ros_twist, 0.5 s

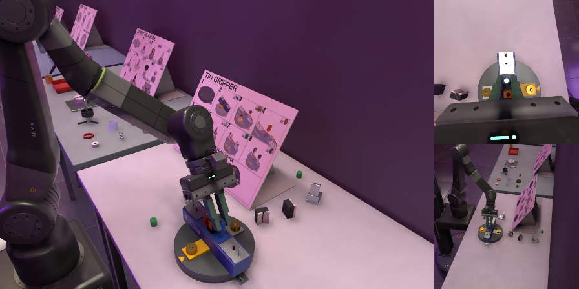R 382 -295 106, -2 -50 -86, -100 5 0, 15. Base. Camera 59 -695 613, 53 68 -51, 79 -61 0

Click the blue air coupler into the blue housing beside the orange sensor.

twist: {linear: {x: -0.001, y: 0.004, z: -0.024}, angular: {x: 0.00, y: 0.00, z: 0.00}}
gripper: {position: 0.000}
cmd_vel: {linear: {x: 0.000, y: 0.000}, angular: {z: 0.000}}
